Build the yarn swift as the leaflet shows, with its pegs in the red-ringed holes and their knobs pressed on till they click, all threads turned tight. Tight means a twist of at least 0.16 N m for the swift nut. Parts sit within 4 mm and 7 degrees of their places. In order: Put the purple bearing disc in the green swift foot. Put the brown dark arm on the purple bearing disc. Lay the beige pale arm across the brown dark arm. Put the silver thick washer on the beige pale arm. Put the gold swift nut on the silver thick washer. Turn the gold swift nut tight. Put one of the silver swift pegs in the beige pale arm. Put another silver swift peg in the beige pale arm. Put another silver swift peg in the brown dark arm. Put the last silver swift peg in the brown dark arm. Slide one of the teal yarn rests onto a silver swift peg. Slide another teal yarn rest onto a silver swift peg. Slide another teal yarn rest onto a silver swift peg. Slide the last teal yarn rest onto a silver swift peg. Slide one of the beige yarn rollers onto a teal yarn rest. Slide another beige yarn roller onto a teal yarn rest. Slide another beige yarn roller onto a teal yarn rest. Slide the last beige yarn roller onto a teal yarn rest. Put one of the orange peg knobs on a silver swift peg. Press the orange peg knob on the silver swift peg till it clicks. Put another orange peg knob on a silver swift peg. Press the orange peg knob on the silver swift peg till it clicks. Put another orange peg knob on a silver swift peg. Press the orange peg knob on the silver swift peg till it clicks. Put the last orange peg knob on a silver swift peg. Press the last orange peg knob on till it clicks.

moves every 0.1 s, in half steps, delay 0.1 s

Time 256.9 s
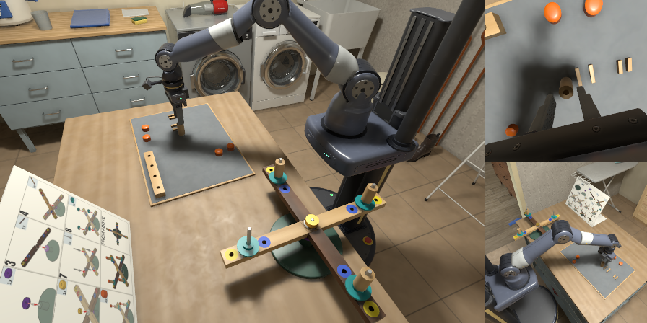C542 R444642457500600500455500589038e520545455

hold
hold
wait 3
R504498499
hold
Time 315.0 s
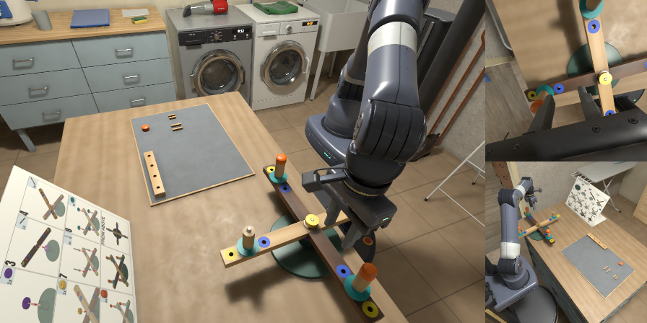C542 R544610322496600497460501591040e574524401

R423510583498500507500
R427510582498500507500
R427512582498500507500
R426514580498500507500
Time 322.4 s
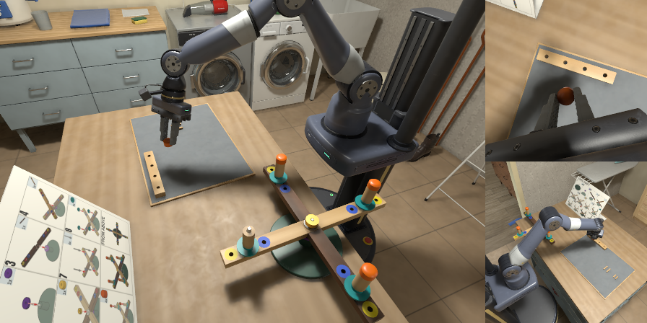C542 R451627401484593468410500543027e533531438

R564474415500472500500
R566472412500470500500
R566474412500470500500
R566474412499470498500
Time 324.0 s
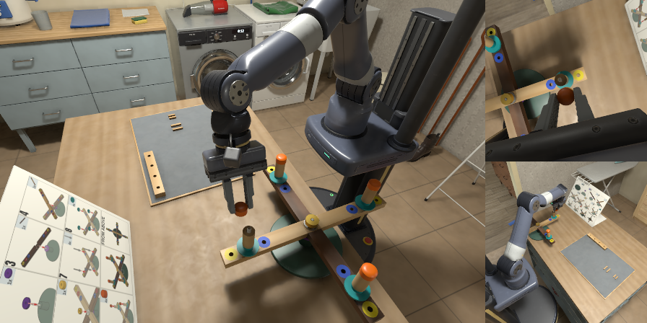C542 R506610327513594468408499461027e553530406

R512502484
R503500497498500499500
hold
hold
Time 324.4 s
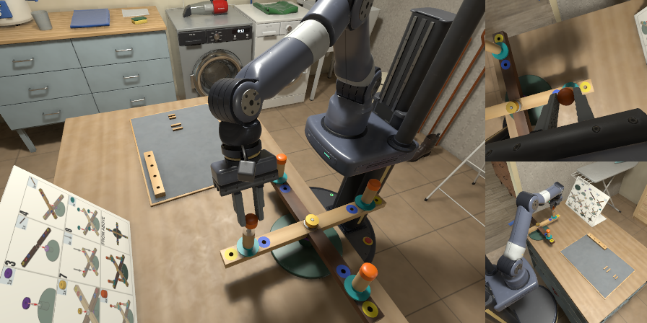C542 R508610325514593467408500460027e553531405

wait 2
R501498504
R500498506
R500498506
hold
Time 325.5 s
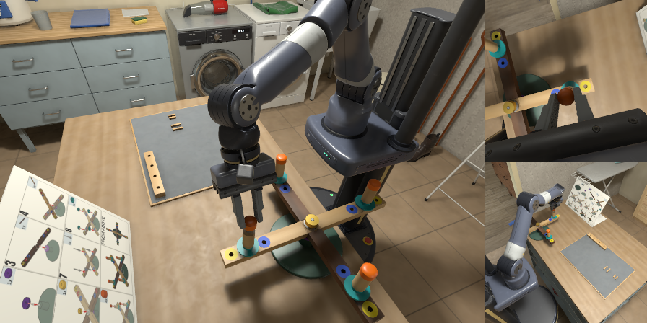C542 R507615325513594467408499460026e552532405

R503512503
R501510504
R501506502
hold
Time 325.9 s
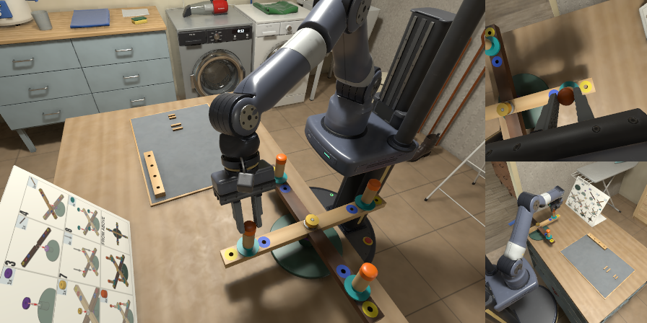C542 R507618325513594467408499460026e552532404

hold
R501498504500500500510
R501498504500500500509
hold
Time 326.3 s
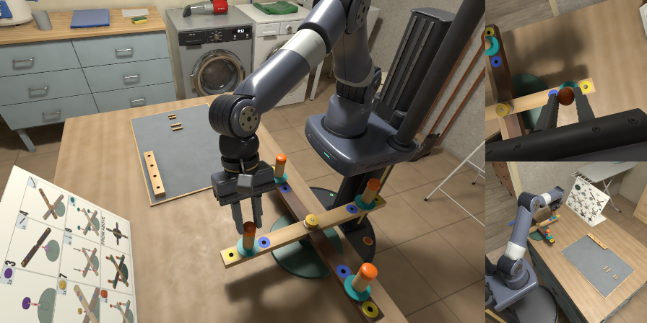C542 R507618325513594468408499460035e552532404

hold
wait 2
R501494502512500505500
R501490504525500510500
R501488502530500513500
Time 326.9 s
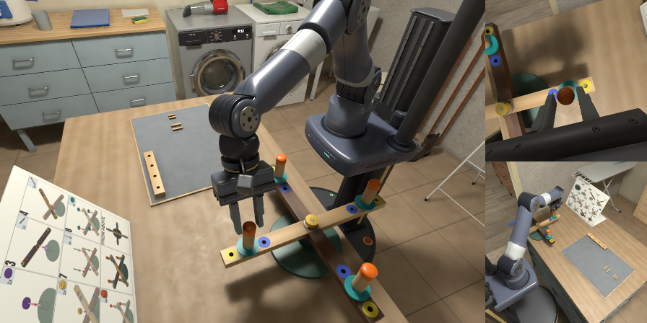C542 R507617325510597476408500460035e553533402

R501488504528500513500
R501488504528500511500
R499488504526500512500
R501494504517500508500
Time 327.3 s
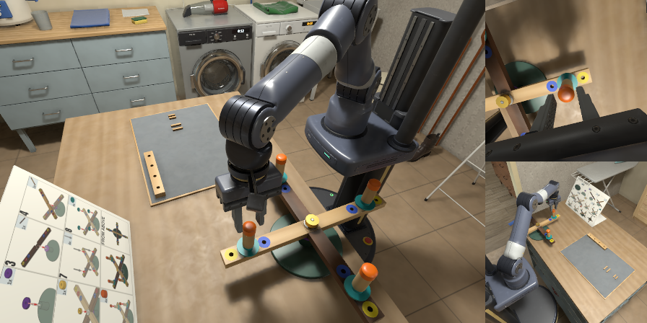C542 R507615325502600495408500460035e554538395

hold
R501498504
R501498502500500500474
hold
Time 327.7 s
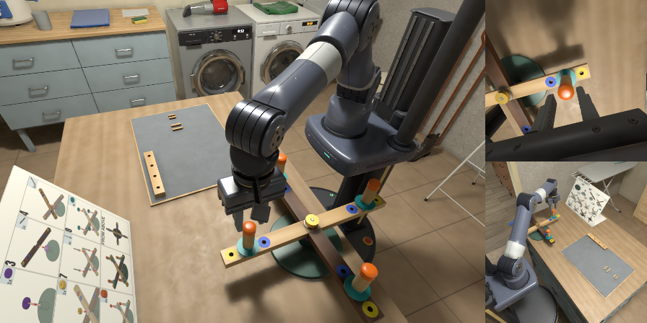C542 R507615326499600500408499460034e555539395

hold
hold
hold
hold
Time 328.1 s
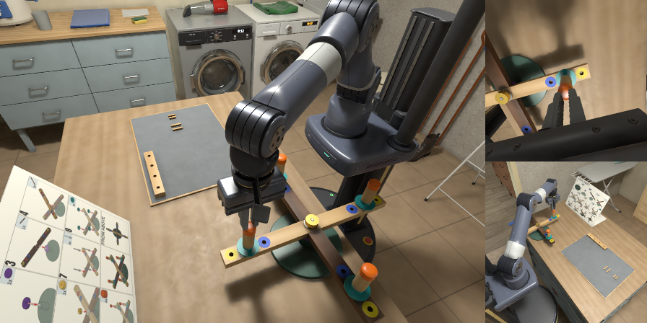C542 R507615325499600500408499460009e555539394

R501498504
R501500504
R501504502
R501506502501500498500
R498506501501500496500
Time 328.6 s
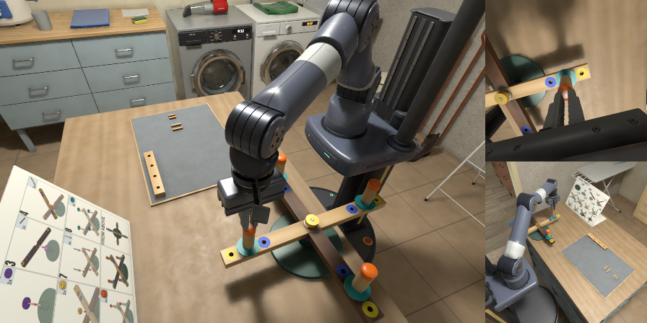C542 R507616325501600500408501460009e554539394

R496506501501500496500
R498508501503500495500
R498510501503500495500
R499510502501500496500
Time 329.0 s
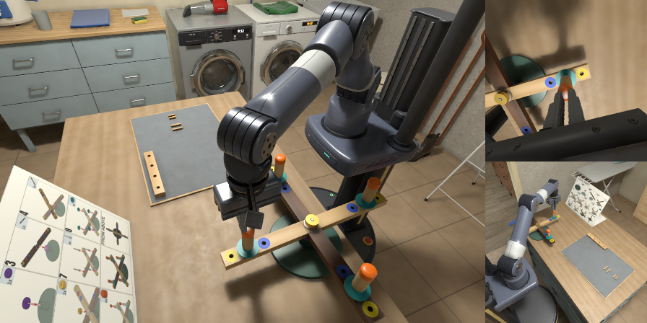C542 R506618325504600502408504460009e552543392

R499514502501500496500
R499518502
R501522502501500496500
R501528504503500495500
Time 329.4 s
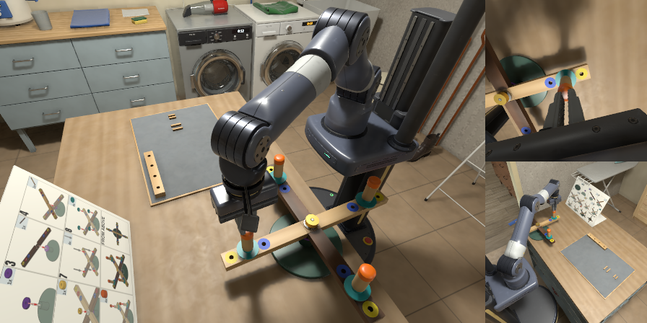C542 R506619325506600502409506460009e551545392

R501534504
R501536504503500497500
R501536504
hold
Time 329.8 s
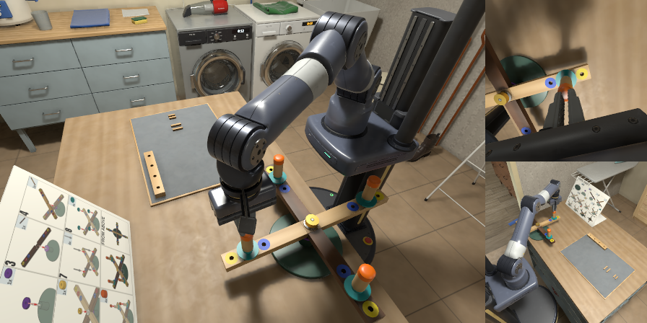C542 R506619325508600502409508460009e550546391

hold
R503526505502500499500
R503520505501500502500
R503514505
R503508503501500502500
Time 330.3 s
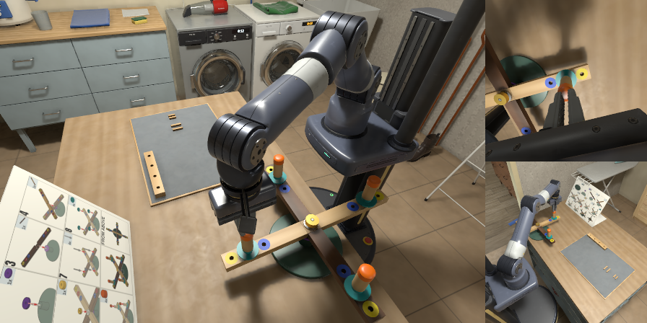C542 R506619325507600502409507460009e551545392

R503502503501500504500
R503498505499500504500
R503494505
R503492505499500502500
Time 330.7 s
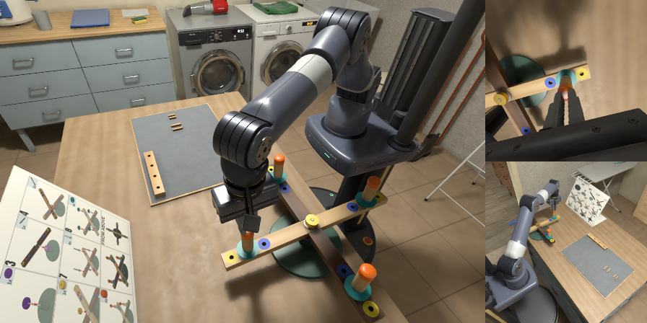C542 R506618325504600502408505460009e552543393

R505492503497500505500
R505492505497500505500
R505490505499500504500
R503492503499500504500
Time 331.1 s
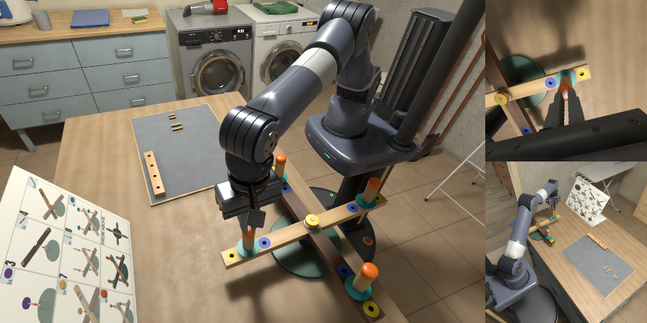C542 R507616326501600500408501460009e554540394

R503492503
R503492503
R501494502
R501496502
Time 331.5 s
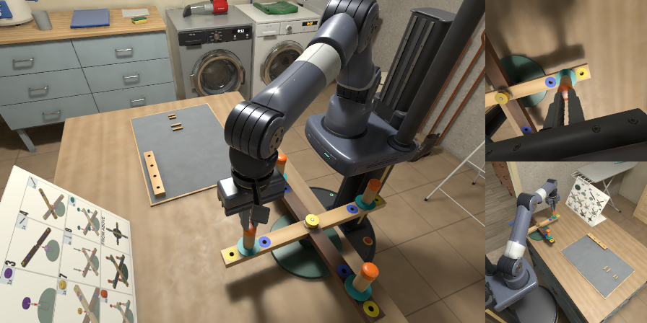C542 R507615326500600500408500460009e554539394

hold
hold
R501484504500500500540
R504468507498500501540
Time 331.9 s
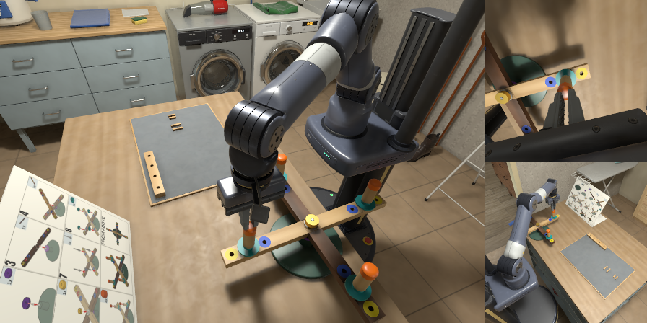C542 R507614326500600500408500460012e554539395

R513452519498500501540
R524442535500500500540
R536438550500500500535
R543442561
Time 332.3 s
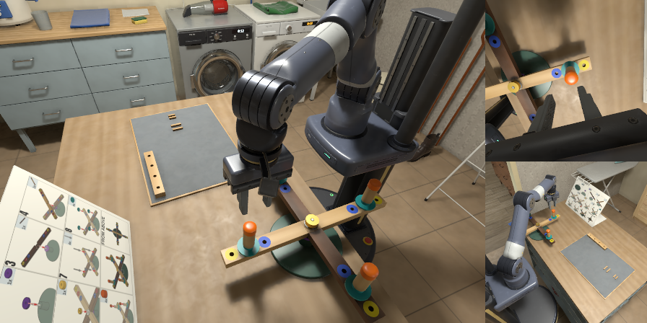C542 R513601334500600499408499460053e560529402

R546450564
R541460560
R533470545
R521480532
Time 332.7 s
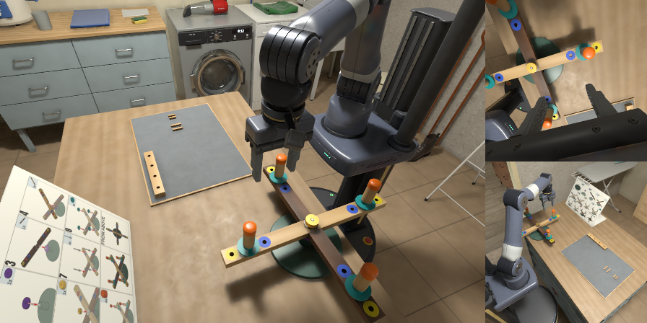C542 R521593345500600499408499460065e568518413

R511492518
hold
hold
hold
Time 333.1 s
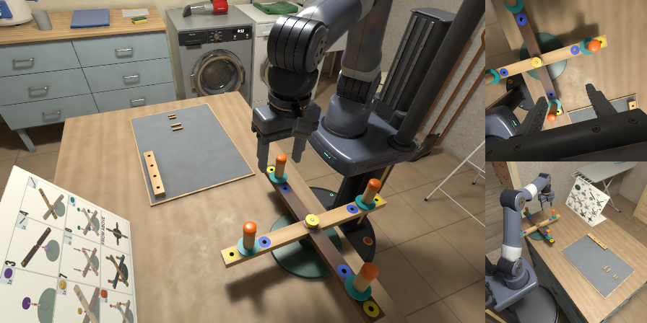C542 R521593346500600499408500460065e569517415

R501498502
hold
hold
hold
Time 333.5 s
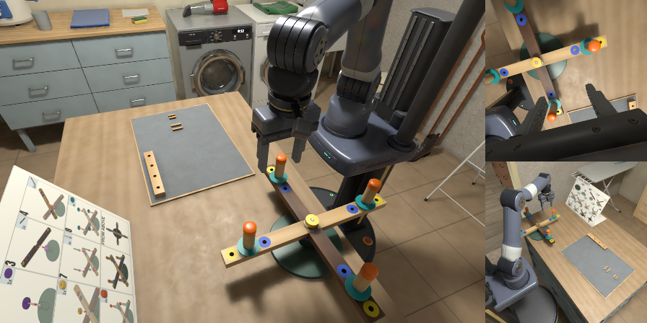C542 R521593346500600499408500460065e569517415

hold
hold
hold
hold
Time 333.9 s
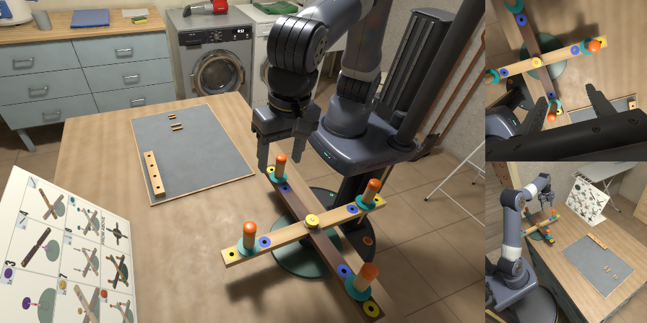C542 R521593346500600499408500460065e569517415

done
